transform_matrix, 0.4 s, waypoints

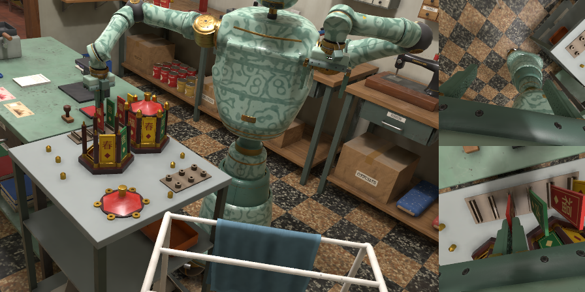R 308 -563 128, 0 0 -100, -89 45 0, 4. L 354 239 408, 0 0 -100, 0 -100 0, 110. Base. Camera 1612 238 852, -85 -20 -50, -30 95 13
right matrix: -0.452 -0.892 -0.003 0.308 -0.892 0.452 -0.003 -0.563 0.004 0.001 -1.000 0.128; gripper: 0.004
left matrix: 1.000 0.001 0.005 0.354 0.001 -1.000 0.005 0.239 0.005 -0.005 -1.000 0.408; gripper: 0.110
base: 0.000 0.000 0.000

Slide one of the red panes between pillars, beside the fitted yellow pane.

right matrix: -0.452 -0.892 -0.002 0.335 -0.892 0.452 -0.003 -0.550 0.004 0.001 -1.000 0.262; gripper: 0.000
left matrix: 1.000 0.001 0.005 0.353 0.001 -1.000 0.005 0.239 0.005 -0.005 -1.000 0.408
